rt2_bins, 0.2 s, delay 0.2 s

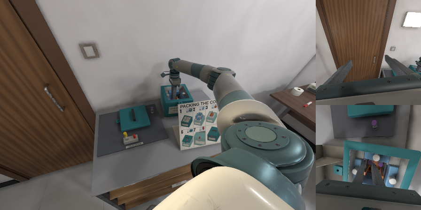R 592 -605 946, -18 10 -98, 84 -51 -21, 24. L 437 472 1554, 89 -36 -27, -32 -93 20, 128. Base. Head -40 44. Camera 118 -53 1569, 55 -46 -70, -64 -77 0

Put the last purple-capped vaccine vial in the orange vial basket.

0 144 158 143 129 129 110 159 128 128 128 128 128 128 0 128 128 128 128 128
